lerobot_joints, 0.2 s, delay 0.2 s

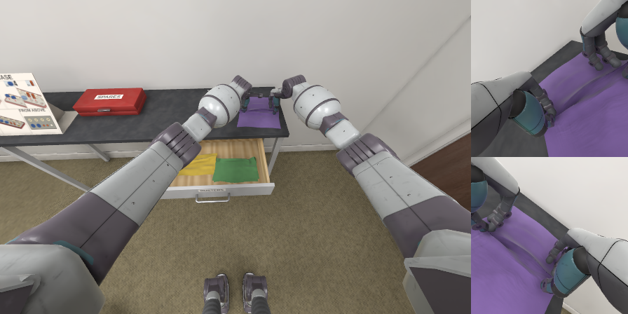R joints 71 26 -47 54 42 -52 13, 952 -265 821, 0 0 -100, 99 11 0, 26, tips 21 30 154, 30 89 154, 6 64 154. L joints 76 -2 -52 40 22 -53 33, 957 -84 818, 1 0 -100, -99 11 -1, 1, tips 22 -48 149, 30 -61 152, 6 -78 152. Torso joints 517. Base. Head -2 56. Camera 158 -2 1477, 56 -2 -83, -4 -100 0
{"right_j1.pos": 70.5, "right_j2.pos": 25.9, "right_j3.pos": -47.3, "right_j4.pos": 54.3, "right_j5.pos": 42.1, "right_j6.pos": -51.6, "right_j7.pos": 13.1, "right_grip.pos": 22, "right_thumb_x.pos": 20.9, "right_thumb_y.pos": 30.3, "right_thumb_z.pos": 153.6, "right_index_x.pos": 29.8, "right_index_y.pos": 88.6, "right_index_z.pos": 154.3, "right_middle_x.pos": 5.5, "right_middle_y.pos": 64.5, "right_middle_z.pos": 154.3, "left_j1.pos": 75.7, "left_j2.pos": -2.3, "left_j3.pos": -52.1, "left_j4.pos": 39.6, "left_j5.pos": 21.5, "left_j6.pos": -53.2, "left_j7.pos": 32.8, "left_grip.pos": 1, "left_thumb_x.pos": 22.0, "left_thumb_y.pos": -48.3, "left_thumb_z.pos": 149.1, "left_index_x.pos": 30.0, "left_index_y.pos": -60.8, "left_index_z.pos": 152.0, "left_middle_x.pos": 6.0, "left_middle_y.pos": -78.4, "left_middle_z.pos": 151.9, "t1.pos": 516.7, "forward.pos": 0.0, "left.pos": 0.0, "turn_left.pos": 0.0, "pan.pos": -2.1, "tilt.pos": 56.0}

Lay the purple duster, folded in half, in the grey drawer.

{"right_j1.pos": 70.4, "right_j2.pos": 25.6, "right_j3.pos": -47.3, "right_j4.pos": 53.7, "right_j5.pos": 41.8, "right_j6.pos": -50.7, "right_j7.pos": 12.9, "right_grip.pos": 6, "right_thumb_x.pos": 21.4, "right_thumb_y.pos": 39.5, "right_thumb_z.pos": 153.1, "right_index_x.pos": 29.8, "right_index_y.pos": 89.5, "right_index_z.pos": 154.3, "right_middle_x.pos": 5.5, "right_middle_y.pos": 60.6, "right_middle_z.pos": 154.2, "left_j1.pos": 75.9, "left_j2.pos": -2.7, "left_j3.pos": -52.1, "left_j4.pos": 38.2, "left_j5.pos": 21.7, "left_j6.pos": -52.6, "left_j7.pos": 32.5, "left_grip.pos": 0, "left_thumb_x.pos": 23.5, "left_thumb_y.pos": -60.3, "left_thumb_z.pos": 145.9, "left_index_x.pos": 28.7, "left_index_y.pos": -46.8, "left_index_z.pos": 147.8, "left_middle_x.pos": 6.0, "left_middle_y.pos": -72.4, "left_middle_z.pos": 151.7, "t1.pos": 516.0, "forward.pos": 0.0, "left.pos": 0.2, "turn_left.pos": 0.0, "pan.pos": -2.1, "tilt.pos": 56.0}
